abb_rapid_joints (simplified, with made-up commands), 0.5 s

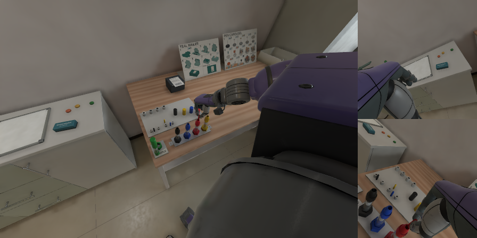R joints 89 112 -105 135 35 -33 55, 304 -394 154, 5 0 -100, 100 -5 5, 0, tips 15 37 124, 16 54 125, 6 45 63, -10 42 56. L joints 96 60 -38 117 73 -106 44, 447 264 445, 0 0 -100, -100 0 0, 96, tips 15 12 123, 21 -106 124, 4 -106 125, -13 -107 122. Torso joints 497. Base. Head -45 50. Camera 103 -55 578, 45 -45 -77, -71 -71 0
T_ROB_R: MoveAbsJ [88.7,111.6,-104.6,134.9,35.1,-32.5,55.5], v10, fine, tool0;
T_ROB_R: g_MoveTo 0.0;
T_ROB_R: Set_thumb [15.0,37.0,123.8];
T_ROB_R: Set_index [16.3,54.1,125.4];
T_ROB_R: Set_middle [6.1,44.8,62.5];
T_ROB_R: Set_ring [-9.9,42.4,55.9];
T_ROB_L: MoveAbsJ [95.6,60.1,-38.1,117.1,73.3,-106.1,44.3], v10, fine, tool0;
T_ROB_L: g_MoveTo 96.0;
T_ROB_L: Set_thumb [15.1,12.0,123.1];
T_ROB_L: Set_index [21.1,-105.7,124.2];
T_ROB_L: Set_middle [4.0,-106.2,125.3];
T_ROB_L: Set_ring [-12.5,-106.9,121.5];
Set_torso [496.7];
Set_base [0.0,0.0,0.0];
Set_head [-45.0,50.0];

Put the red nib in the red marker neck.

T_ROB_R: MoveAbsJ [89.1,110.4,-106.4,133.8,32.9,-32.1,57.2], v20, fine, tool0;
T_ROB_R: Set_thumb [17.0,49.1,119.2];
T_ROB_R: Set_index [18.5,41.6,120.4];
T_ROB_R: Set_middle [6.1,44.7,62.3];
T_ROB_R: Set_ring [-9.9,42.5,55.8];
